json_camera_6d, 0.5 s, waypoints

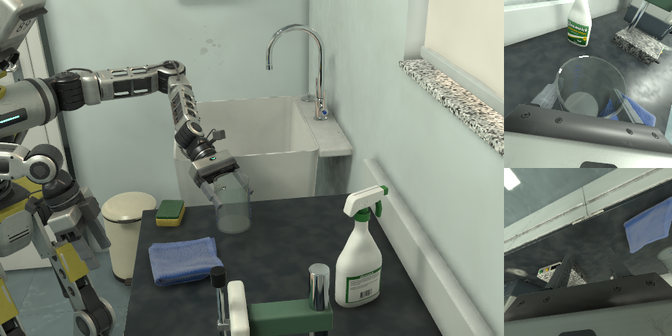R -303 167 1114, 38 84 39, 7 -45 89, 60. L -46 70 1399, 57 74 -36, -77 32 -56, 88. Camera 829, -4 -89 -45
{"right": {"position": [-0.303, 0.167, 1.114], "rotation": [-0.924, 0.307, 0.230, 0.072, -0.449, 0.890], "gripper": 0.060}, "left": {"position": [-0.046, 0.070, 1.399], "rotation": [0.302, -0.589, -0.750, -0.768, 0.316, -0.557], "gripper": 0.088}}

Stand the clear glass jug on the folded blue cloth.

{"right": {"position": [-0.303, 0.167, 1.113], "rotation": [-0.923, 0.308, 0.230, 0.072, -0.449, 0.890], "gripper": 0.060}, "left": {"position": [-0.152, 0.109, 1.344], "rotation": [0.171, -0.549, -0.818, -0.917, 0.215, -0.336], "gripper": 0.077}}
